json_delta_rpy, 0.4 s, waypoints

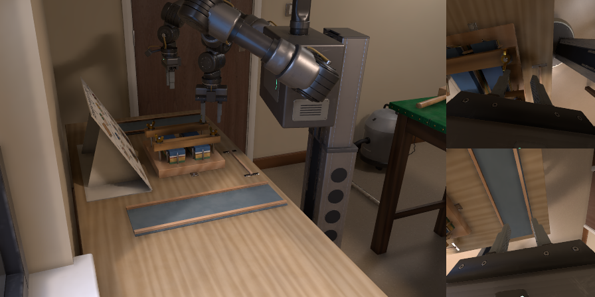R 479 -339 163, 0 1 -100, 21 -98 -1, 44. L 340 -13 127, 0 0 -100, -99 15 0, 44. Base. Camera 495 1386 661, -13 -90 -42, -99 13 2

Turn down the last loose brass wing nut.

{"right": {"position": {"x": -0.2, "y": -0.6, "z": -0.2}}, "left": {"position": {"x": 8.7, "y": -0.3, "z": 17.3}, "rotation": {"roll": 0.2, "pitch": 0.0, "yaw": 5.6}}, "base": {"forward": 0.0, "left": 0.0, "turn_left": -0.1}}
